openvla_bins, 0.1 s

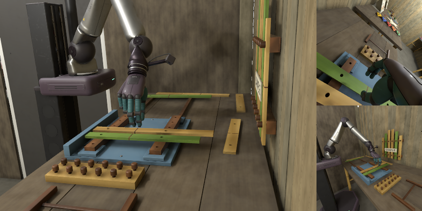R -58 42 884, 5 96 26, -24 27 -93, 39, tips 15 19 124, 24 73 125, 7 74 126, -10 40 66, -21 39 59. Base. Camera 362, -5 -96 -26

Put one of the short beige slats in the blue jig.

128 128 128 128 128 128 109 128 125 129 127 132 129 127 124 126 128 128 128 128 128 128 128 128 128
